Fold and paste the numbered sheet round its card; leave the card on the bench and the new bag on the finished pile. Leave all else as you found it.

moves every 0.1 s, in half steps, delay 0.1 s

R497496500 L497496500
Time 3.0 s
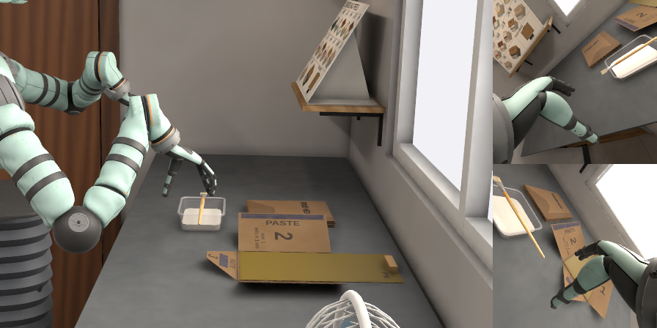C513 R472616676500600500595500531080t513490603i518589604m503590605e422621621 L434604769500600500405500469081t513510603i518411604m503410605e380589822

B501497497
B503489491
B506479482
B508468473
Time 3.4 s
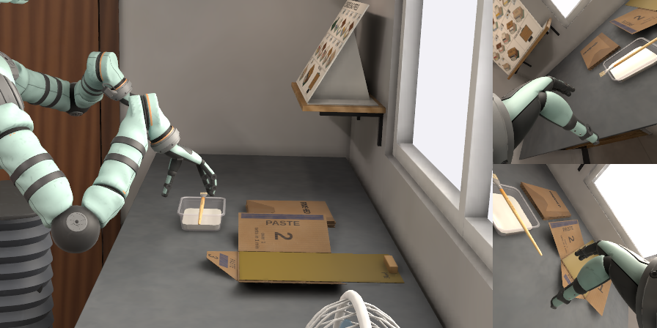C513 R472616673500600499596500530080t513490603i518589604m503590605e422621618 L437604766500600499404500470081t513510603i518411604m503410605e382589820

B510458465
B512451459
B514444453
B514440449
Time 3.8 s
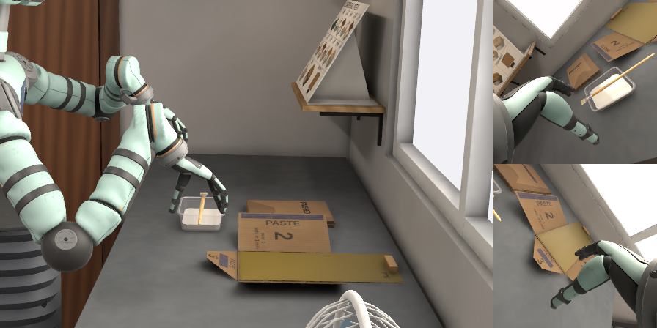C513 R479616640499600500598501519080t513490603i518589604m503590605e422621596 L454604736500600500402500481081t513510603i518411604m503410605e404589800

B514437447
L496496496 B515436446
B515437447
B514440449
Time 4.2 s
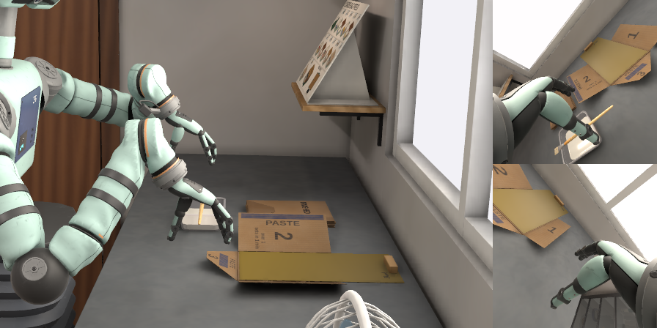C513 R481616594500600500600500502080t513490603i518589604m503590605e419621560 L473604693500600500400500498081t513510603i518411604m503410605e433589765

B513445454
B512451459
B510460466
B508469474
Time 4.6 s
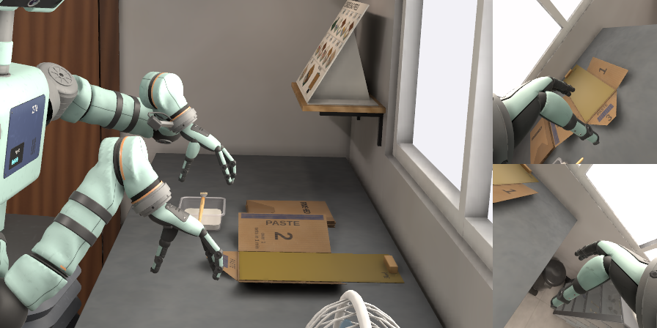C513 R478616555500600501599500489080t513490603i518589604m503590605e410621529 L483604654500600500401500511081t513510603i518411604m503410605e454589730

B505479482
B502490491
hold
hold
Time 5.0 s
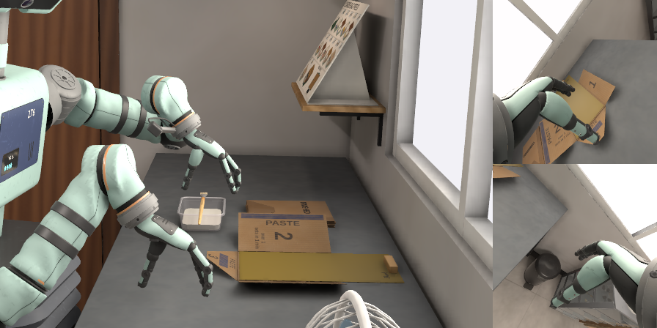C513 R475616542500600501599500484080t513490603i518589604m503590605e406621516 L484604641500600500401500516081t513510603i518411604m503410605e460589715

hold
hold
hold
hold
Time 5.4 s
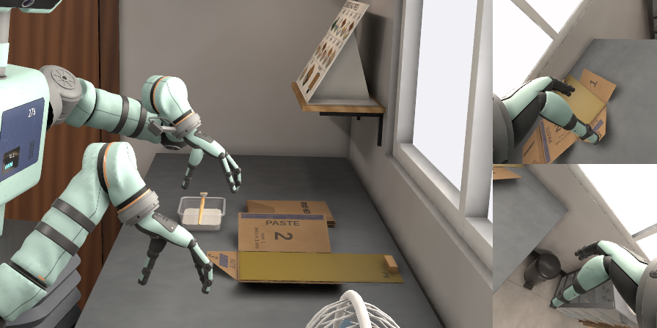C513 R475616543499600500599500484080t513490603i518589604m503590605e406621517 L484604642500600500401500516081t513510603i518411604m503410605e460589715

hold
hold
L515504533500498500500t500497501i500503501m500504500
L534512562500496500500t500491501i500509501m500510500
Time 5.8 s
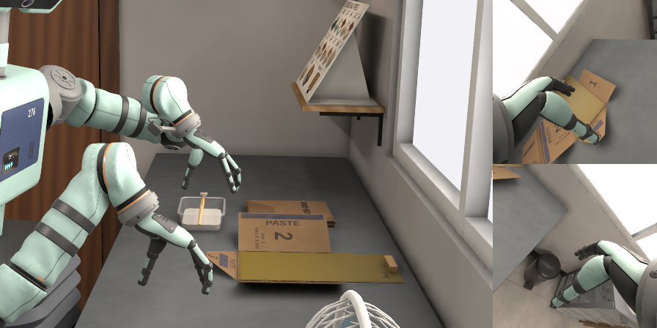C513 R475616543500600500599500484080t513490603i518589604m503590605e406621517 L485604643500600500401500516081t513510603i518411604m503411605e460589715

L542518588500494500500t500488501i500511501m500512500e439550549
L543520604500494500500t500488500i500512500m500512500e430550552
L532524615501494499500t500489500i500511500m500512500e420542556
L518524618501494499500t500489500i500511500m500512500e415534556
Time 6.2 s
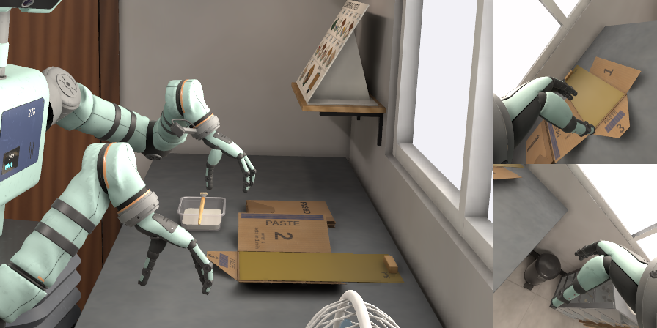C513 R475616543500600500599500484080t513490603i518589604m503590605e406621517 L494609663499600499401499512059t513497605i518425606m504425605e448598725

L505524619501494499500t500487500i500511500m500512500e411526552
L495526617501494499500t500488500i500511500m500511500e408524546
L485528616501494499500i500505500m500505500e406524536
L475530614501494499500t500497500i500504500m500503500e402526526
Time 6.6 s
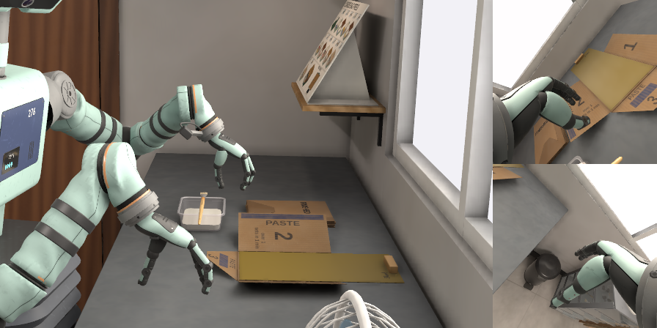C513 R475616543500600500599500484080t513490603i518589604m503590605e406621517 L495615688500600499400500508031t513483605i518439606m504439605e428604737

L465532610501492499500t500499499i500503499e401528516
L457536607503492500500t501491498i500508498m500505499e401528508
L447540600501494501500t500497500i500503500m500501500e400528498
L440542590500494500500t500493498i500504499m500502499e402528489
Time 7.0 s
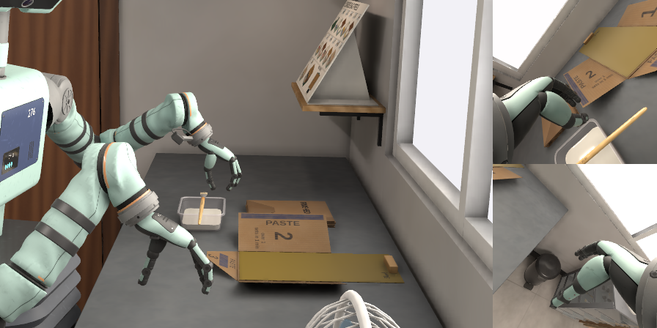C513 R475616543500600500599500484080t513490603i518589604m503590605e406621517 L487623713500600500400500503021t513477604i518445604m504443605e406610741

L444536572500494500500t499504501i500496501m500499500e418522485
L457526551501496501500e445514487
L476514527
L491504508503498500500i500499500
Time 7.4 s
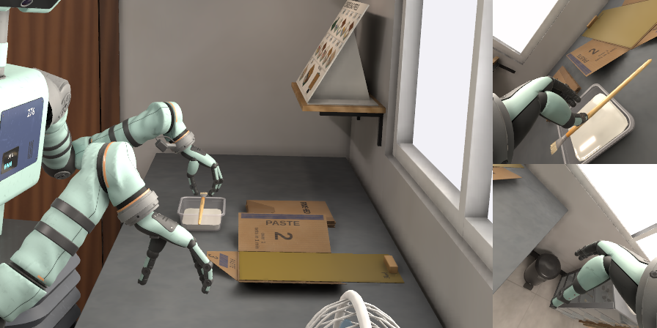C513 R475616543500600500599500484080t513490603i518589604m503590605e406621517 L477630727500600499400500500024t512479604i518442605m504442605e388615739

hold
hold
hold
hold
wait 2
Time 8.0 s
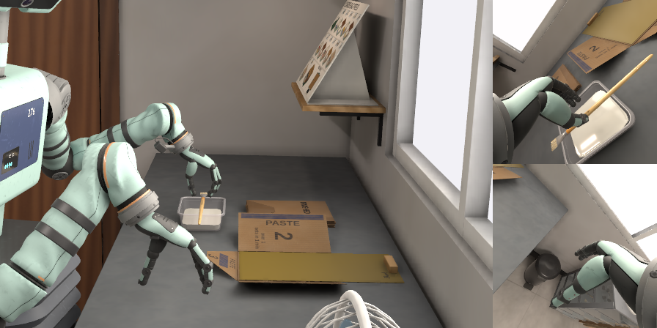C513 R475616543500600500599500484080t513490603i518589604m503590605e406621517 L477630727500600500400500499026t512480605i518442605m504442605e387615738

hold
L497494497
hold
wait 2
L499512499
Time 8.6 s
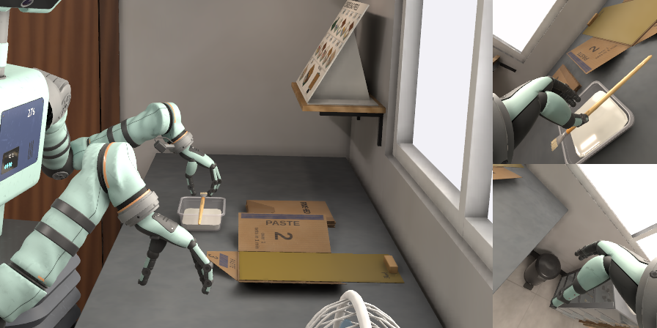C513 R475616543500600500599500484080t513490603i518589604m503590605e406621517 L477630727500600500400500499026t512480605i518442605m504442605e387615738

L497526497
L497532497
L499528499
L497516500
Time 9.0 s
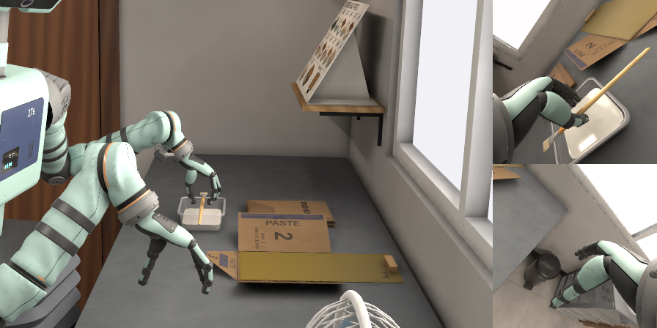C513 R475616543500600500599500484080t513490603i518589604m503590605e406621517 L477636727500600500400500499026t512480605i518442605m504442605e386618736

hold
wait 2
Lt500494500i500505500m500504500
hold
L499498499t500494500i500505500m500504500
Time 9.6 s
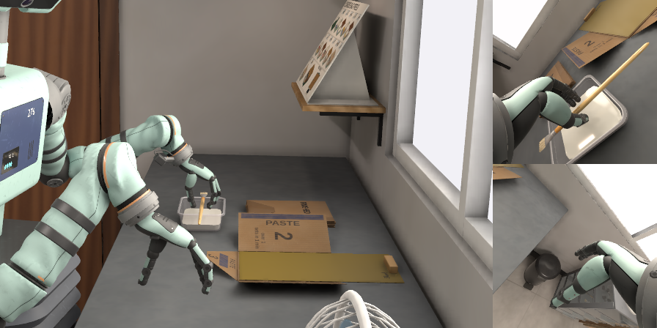C513 R475616543500600500599500484080t513490603i518589604m503590605e406621517 L477638727500600500400500499024t512479605i518443605m504443605e385619735

Lt500495500i500505500m500504500
Lt500495500i500505500m500504500
Lt500495500i500505500m500504500
Lt500495500i500505500m500504500
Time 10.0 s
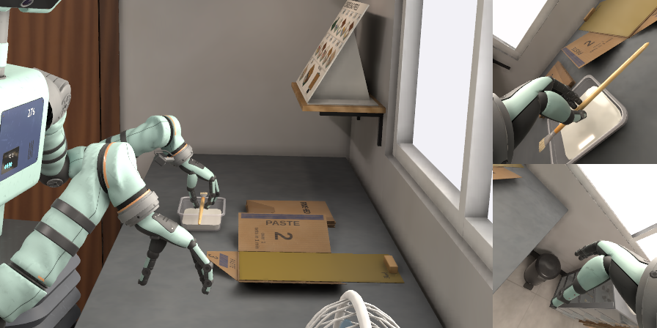C513 R475616543500600500599500484080t513490603i518589604m503590605e406621517 L477638727500600500400500499010t512472605i518449605m504448605e385619734

Lt500499500i500501500m500504501
Lt500497499i500502499m499500500
Lt501493498i500504499m500501499
Lt501489496i500507498m500502498
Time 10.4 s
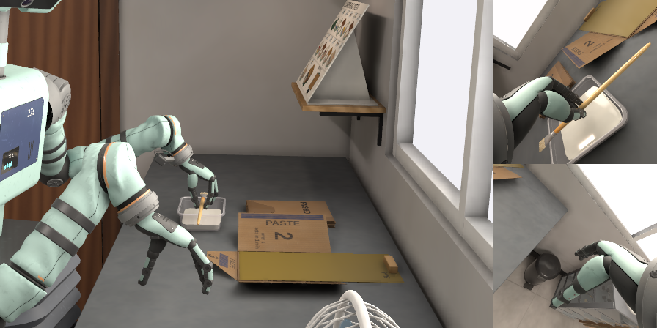C513 R475616543500600500599500484080t513490603i518589604m503590605e406621517 L477638727500600500400500499007t512471605i518451606m503451606e385619734

hold
Lm500503499
Lt501491497
hold
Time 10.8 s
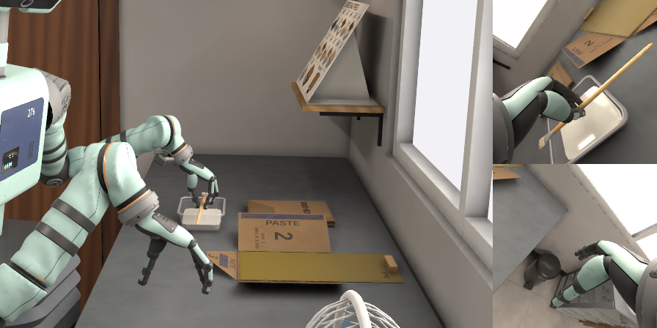C513 R475616543500600500599500484080t513490603i518589604m503590605e406621517 L477638727500600500400500499005t512469604i518452606m503450605e385619734

hold
L499474496494500500500
L497450489486500500500
L497444475475500500500e514480520
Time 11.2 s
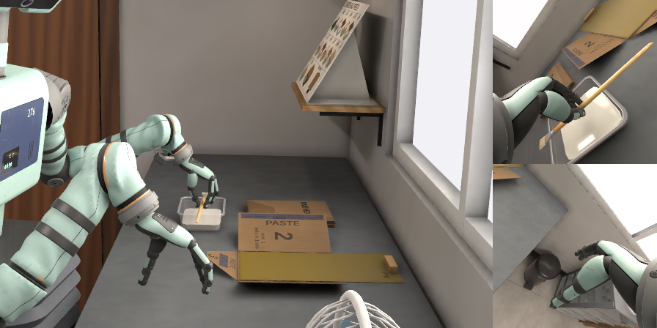C513 R475616543500600500599500484080t513490603i518589604m503590605e406621517 L477636726500600499400500499005t512469604i518452606m503450605e385618736

L499446462465500498500e513488513
L499452453458500500500e511492509
L499462453455500500500
L499488456456500498500
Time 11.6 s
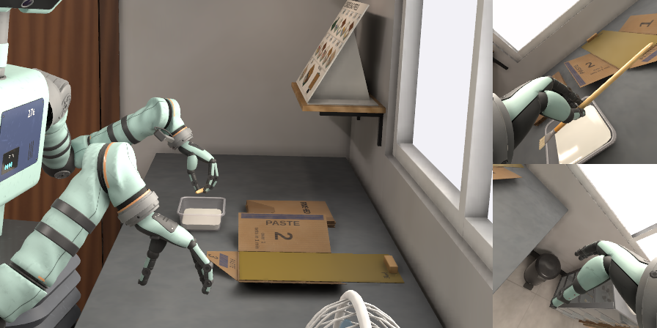C513 R475616543500600500599500484080t513490603i518589604m503590605e406621517 L477625718500597475400500499005t512469604i518452606m503450605e388614739

L499514465462500498500
L497534475470500498500
L497540483480500500500e493538462
L499524490489500500500e497524475
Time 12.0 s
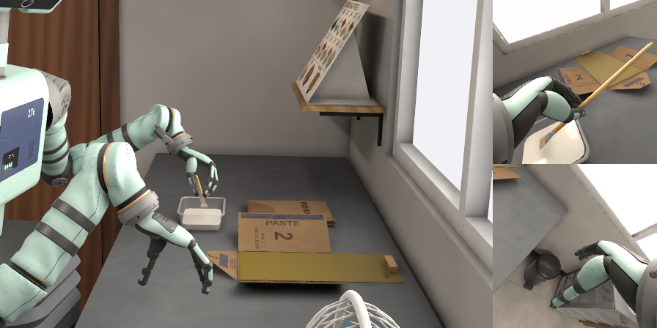C513 R475616543500600500599500484080t513490603i518589604m503590605e406621517 L477627710501586448400500499005t512469604i518452606m503450605e386620734

L499506496
hold
L497492500i499507497m501504498
L499470499
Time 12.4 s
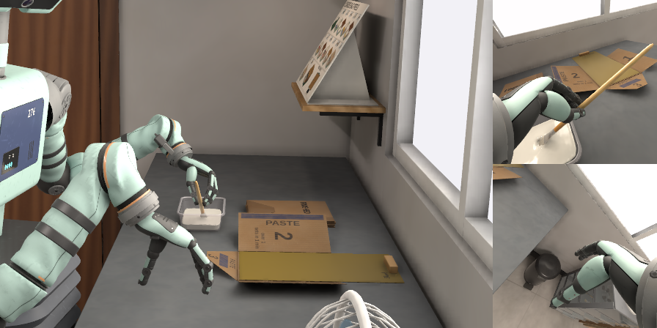C513 R475616543500600500599500484080t513490603i518589604m503590605e406621517 L477630708501583444400500499005t512469604i518452606m503450605e386623731

L499446493503500500500
L499432490e518466535
L504430487e528464534
L531438483e552464530
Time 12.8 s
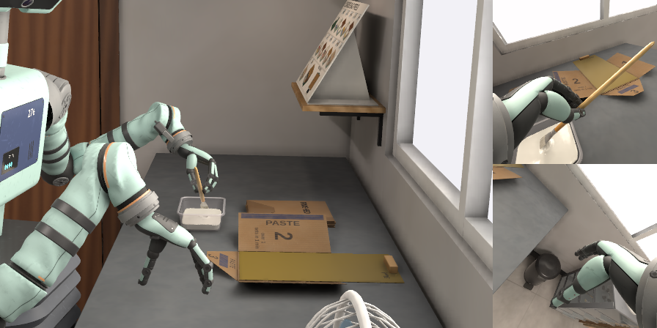C513 R475616543500600500599500484080t513490603i518589604m503590605e406621517 L477621707501584445400500499005t512469604i518452605m504451605e388617736

L561450479e579468523
L585468475500500500500e596476509
L598482474e603484494
L602486472e603490482
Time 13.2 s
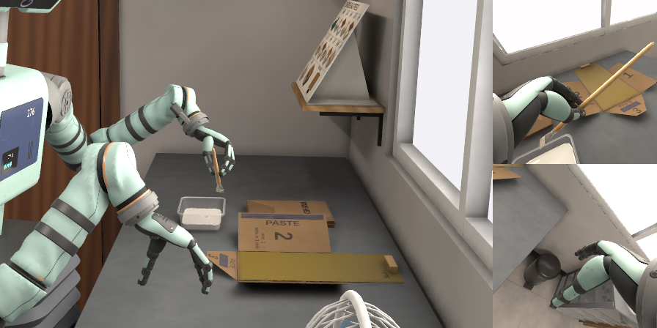C513 R475616543500600500599500484080t513490603i518589604m503590605e406621517 L489610703500584445400500499005t512469604i518452605m504451605e403610741

L602490472e601492474
L602496472e598494462
L602502472e594494453
L602508472e589494445
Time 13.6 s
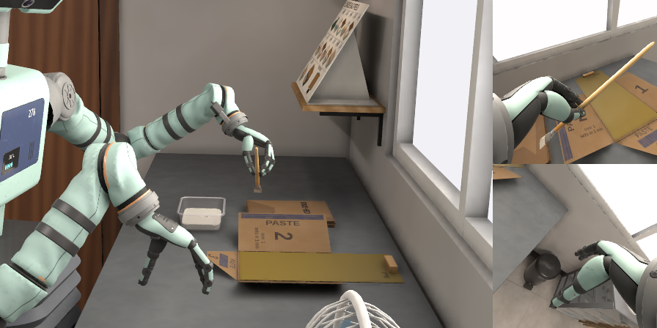C513 R475616543500600500599500484080t513490603i518589604m503590605e406621517 L512609697500584445400499499005t512469604i518452605m504451605e425608736

L602512472500498497500t502491498e587492440
L602516472e584488434
L596518472500500497500
L579514475
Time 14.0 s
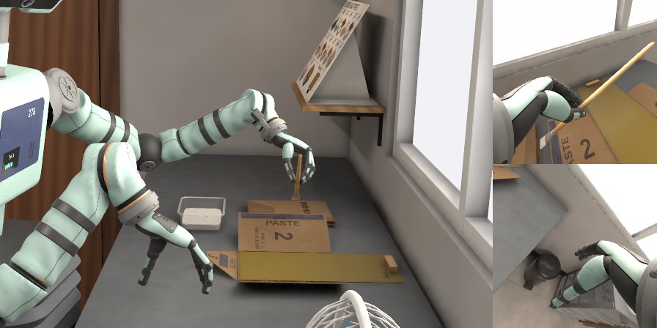C513 R475616543500600500599500484080t513490603i518589604m503590605e406621517 L535612692500583445400499499005t513469605i518453605m504451605e444605724

L557510481
L530504487
L509500494
hold
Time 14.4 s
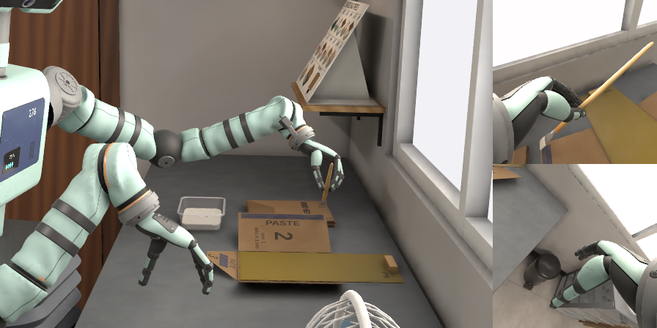C513 R475616543500600500599500484080t513490603i518589604m503590605e406621517 L548614688500583444400500499005t513469605i518453605m504451605e454601715

hold
hold
L499510499496498501500
L497522497493496501500
